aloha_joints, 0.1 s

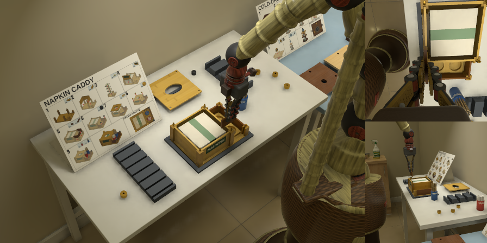R joints -38 5 21 121 2 32 -70, 360 269 199, 0 2 -100, 96 29 1, 5. Torso joints 287. Base. Camera -621 863 1447, 61 -25 -75, -38 -92 0
[-0.671, 0.092, 0.369, 2.105, 0.033, 0.556, -1.222, 0.04, 0.287, 0.000, 0.000, 0.000]

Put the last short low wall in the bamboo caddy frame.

[-0.572, 0.083, 0.387, 2.129, 0.001, 0.533, -1.294, 0.00, 0.287, 0.000, 0.000, 0.000]
